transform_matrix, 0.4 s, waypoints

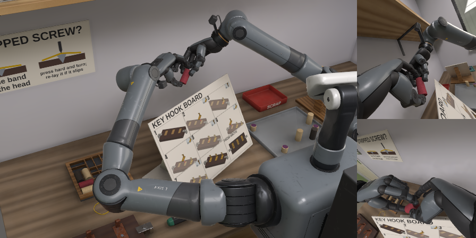R 618 75 1108, -38 64 -67, 92 21 -33, 10, tips 17 27 123, 25 63 125, 6 45 64, -14 42 57. L 611 101 1106, 13 -68 -72, -53 57 -63, 30, tips 17 -14 124, 26 -77 125, 6 -44 74, -13 -40 67. Base. Camera -441 627 1793, 72 -35 -60, -43 -90 1
right matrix: 0.065 0.921 -0.385 0.618 0.741 0.213 0.636 0.075 0.668 -0.327 -0.669 1.108; gripper: 0.010; thumb: 0.017 0.027 0.123; index: 0.025 0.063 0.125; middle: 0.006 0.045 0.064; ring: -0.014 0.042 0.057
left matrix: -0.837 -0.532 0.129 0.611 -0.465 0.566 -0.681 0.101 0.289 -0.629 -0.721 1.106; gripper: 0.030; thumb: 0.017 -0.014 0.124; index: 0.026 -0.077 0.125; middle: 0.006 -0.044 0.074; ring: -0.013 -0.040 0.067
base: 0.000 0.000 0.000

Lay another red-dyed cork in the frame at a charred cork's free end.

right matrix: 0.061 0.920 -0.386 0.621 0.746 0.216 0.630 0.063 0.663 -0.326 -0.673 1.118; gripper: 0.016; thumb: 0.017 0.023 0.123; index: 0.025 0.068 0.125; middle: 0.006 0.045 0.065; ring: -0.013 0.042 0.058
left matrix: -0.835 -0.536 0.125 0.610 -0.467 0.571 -0.675 0.114 0.291 -0.622 -0.727 1.115; gripper: 0.013; thumb: 0.018 -0.024 0.123; index: 0.025 -0.064 0.123; middle: 0.006 -0.044 0.070; ring: -0.013 -0.040 0.062
